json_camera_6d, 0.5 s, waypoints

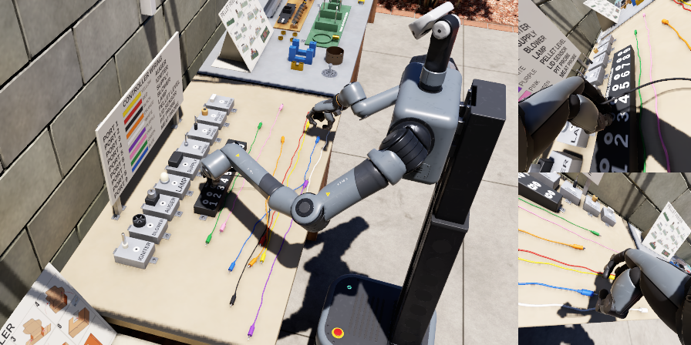R 235 -177 2162, -5 74 67, -77 -45 44, 10, tips 17 28 107, 26 65 109, 6 44 75, -13 41 67. L -156 31 1916, -7 68 73, 25 72 -64, 1, tips 17 -38 123, 24 -58 125, 6 -53 123, -14 -43 56. Base. Camera 1361, 3 -75 -66
{"right": {"position": [0.235, -0.177, 2.162], "rotation": [-0.632, 0.497, -0.595, -0.773, -0.452, 0.445], "gripper": 0.010, "thumb": [0.017, 0.028, 0.107], "index": [0.026, 0.065, 0.109], "middle": [0.006, 0.044, 0.075], "ring": [-0.013, 0.041, 0.067]}, "left": {"position": [-0.156, 0.031, 1.916], "rotation": [0.966, -0.141, 0.219, 0.251, 0.724, -0.642], "gripper": 0.001, "thumb": [0.017, -0.038, 0.123], "index": [0.024, -0.058, 0.125], "middle": [0.006, -0.053, 0.123], "ring": [-0.014, -0.043, 0.056]}, "base": [0.000, 0.000, 0.000]}

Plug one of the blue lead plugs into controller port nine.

{"right": {"position": [0.235, -0.161, 2.192], "rotation": [-0.634, 0.498, -0.592, -0.772, -0.454, 0.444], "gripper": 0.010, "thumb": [0.017, 0.028, 0.107], "index": [0.026, 0.065, 0.109], "middle": [0.006, 0.044, 0.075], "ring": [-0.013, 0.041, 0.067]}, "left": {"position": [-0.156, 0.041, 1.923], "rotation": [0.966, -0.146, 0.213, 0.252, 0.716, -0.651], "gripper": 0.000, "thumb": [0.020, -0.055, 0.116], "index": [0.023, -0.046, 0.121], "middle": [0.006, -0.045, 0.119], "ring": [-0.013, -0.043, 0.057]}, "base": [0.000, 0.000, 0.000]}
